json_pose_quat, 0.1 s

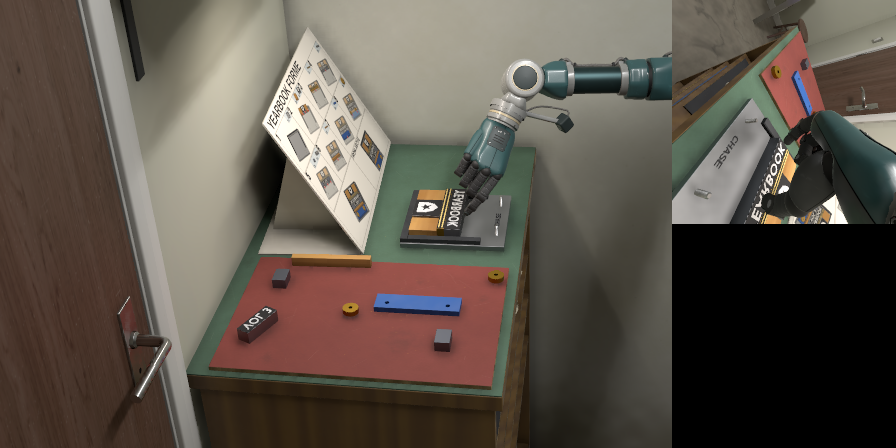R 420 -380 67, 49 -8 -87, 14 99 -1, 46, tips 14 4 124, 15 87 125, 7 44 74, -10 40 66, -21 40 59. Base. Camera 476 1348 1096, 9 -85 -52, -99 -6 -9
{"arm": {"position": [0.420, -0.380, 0.067], "rotation": [0.254, 0.066, 0.965, -0.024], "gripper": 0.046, "thumb": [0.014, 0.004, 0.124], "index": [0.015, 0.087, 0.125], "middle": [0.007, 0.044, 0.074], "ring": [-0.010, 0.040, 0.066], "little": [-0.021, 0.040, 0.059]}, "base": [0.000, 0.000, 0.000]}

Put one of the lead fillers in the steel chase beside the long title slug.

{"arm": {"position": [0.424, -0.341, 0.072], "rotation": [0.269, 0.065, 0.961, -0.026], "gripper": 0.044, "thumb": [0.015, 0.006, 0.124]}}
